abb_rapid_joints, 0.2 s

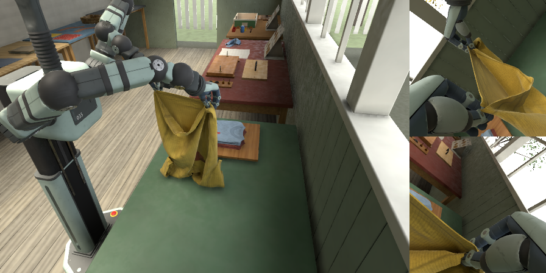R joints 124 16 64 70 27 -32 -70, 605 33 1201, 12 20 -97, 44 87 23, 0, tips 13 34 106, 19 44 106, 3 41 107, -11 38 102. L joints 159 30 72 138 68 -7 13, 392 94 1204, 16 -1 -99, -98 9 -16, 0, tips 12 -43 103, 18 -40 105, 4 -39 105, -10 -39 103. Torso joints 786. Base. Camera 765 -716 1610, -19 80 -58, 98 22 -2
T_ROB_R: MoveAbsJ [123.5,16.1,64.4,69.7,26.5,-32.3,-69.9], vmax, fine, tool0;
T_ROB_R: g_MoveTo 0.0;
T_ROB_R: Set_thumb [13.4,34.1,105.5];
T_ROB_R: Set_index [18.9,43.8,106.1];
T_ROB_R: Set_middle [2.9,41.4,106.7];
T_ROB_R: Set_ring [-10.9,38.1,101.8];
T_ROB_L: MoveAbsJ [158.7,29.8,72.5,137.9,68.3,-7.4,13.3], vmax, fine, tool0;
T_ROB_L: g_MoveTo 0.0;
T_ROB_L: Set_thumb [12.0,-43.1,103.3];
T_ROB_L: Set_index [18.3,-40.4,104.8];
T_ROB_L: Set_middle [3.8,-39.0,104.8];
T_ROB_L: Set_ring [-10.1,-38.7,102.6];
Set_torso [786.2];
Set_base [0.0,0.0,0.0];

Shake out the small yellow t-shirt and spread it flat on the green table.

T_ROB_R: MoveAbsJ [122.5,20.6,62.9,74.4,26.0,-29.6,-71.2], vmax, fine, tool0;
T_ROB_R: Set_thumb [18.1,73.6,81.2];
T_ROB_R: Set_index [14.5,19.0,92.8];
T_ROB_R: Set_middle [4.7,27.6,98.4];
T_ROB_R: Set_ring [-10.9,37.9,101.7];
T_ROB_L: MoveAbsJ [154.2,24.6,73.6,138.4,66.9,-2.8,17.2], vmax, fine, tool0;
T_ROB_L: Set_thumb [18.1,-75.2,82.2];
T_ROB_L: Set_index [14.3,-17.8,91.2];
T_ROB_L: Set_middle [4.2,-28.9,98.8];
T_ROB_L: Set_ring [-10.1,-38.6,102.6];
